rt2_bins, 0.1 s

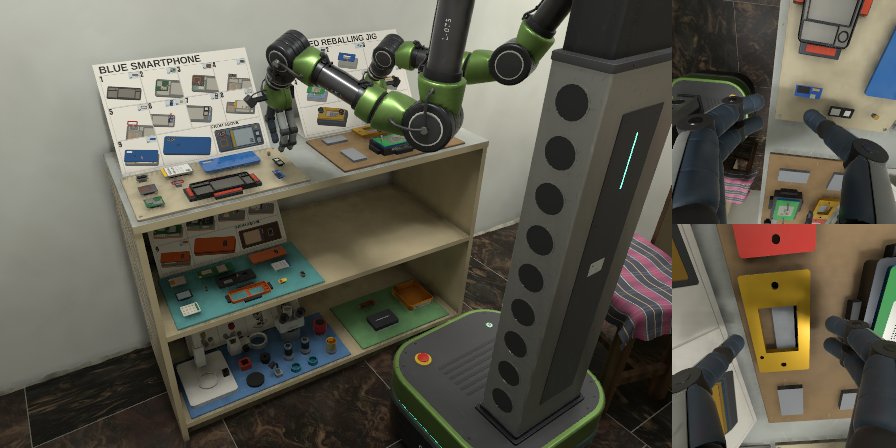R 613 0 807, -1 0 -100, -100 6 1, 79, tips 0 -49 146, 12 48 147, -12 47 147. L 452 401 885, -1 0 -100, 100 -1 -1, 39, tips 0 28 145, 12 -28 147, -12 -28 146. Base. Camera -633 920 1365, 73 -45 -52, -53 -85 0

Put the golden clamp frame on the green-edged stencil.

0 128 128 128 128 128 128 107 128 128 128 128 128 128 128 128 128 128 128 128 128 128 128 177 128 128 128 128 128 128 128 128 128 128 128 128
